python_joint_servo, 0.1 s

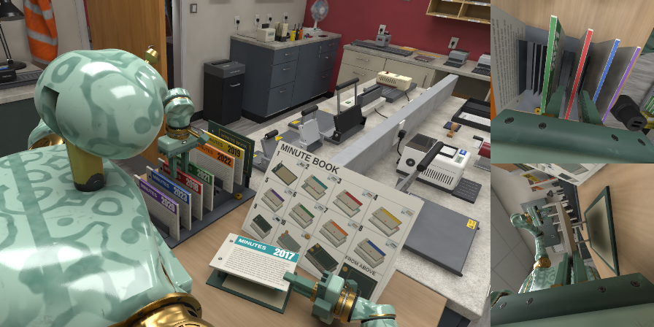R joints 72 33 -102 67 -29 88 -57, 439 -60 73, -38 92 -4, 2 -4 -100, 6. L joints 131 77 -125 121 -116 104 -69, 375 369 164, 0 0 -100, -98 -21 0, 32. Torso joints 367. Base. Camera -22 -406 715, 55 66 -51, 79 -60 8
right.servo_j([1.260, 0.569, -1.785, 1.166, -0.513, 1.544, -0.992])
right.gripper.move(0.006)
left.servo_j([2.287, 1.341, -2.174, 2.119, -2.025, 1.820, -1.201])
left.gripper.move(0.032)
torso.move(0.367)
base.move(0.000, 0.000, 0.000)

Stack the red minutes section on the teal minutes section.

right.servo_j([1.250, 0.562, -1.783, 1.155, -0.515, 1.550, -1.003])
right.gripper.move(0.000)
left.servo_j([2.272, 1.342, -2.176, 2.120, -2.029, 1.801, -1.190])
